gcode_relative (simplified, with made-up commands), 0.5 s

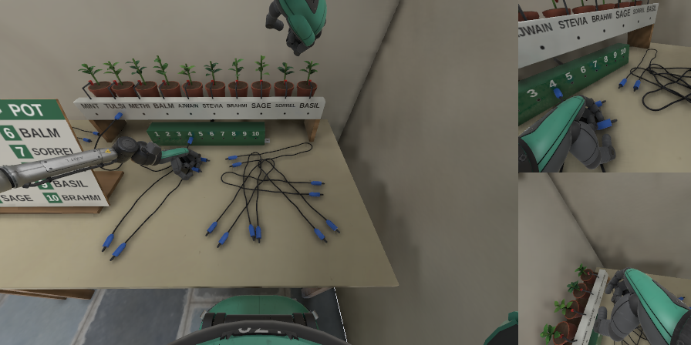R 592 -56 390, 73 28 -63, 9 -94 -32, 14, tips 17 27 106, 17 68 108, 6 43 74, -10 40 66, -21 39 60. L 546 228 -3, -18 -44 -88, -92 38 0, 14, tips 17 -27 106, 17 -67 107, 7 -44 74, -10 -40 66, -22 -39 60. Base. Head 0 43. Camera 136 0 490, 64 0 -77, 0 -100 0

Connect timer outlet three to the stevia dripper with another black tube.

T1 G91 G1 X0.0 Y0.0 Z0.0 A0.0 B0.0 C0.0 S14.3
T2 G91 G1 X0.3 Y0.2 Z-2.6 A0.0 B0.0 C0.0 S13.5
T2 M100 (middle) -1.0 0.1 0.4
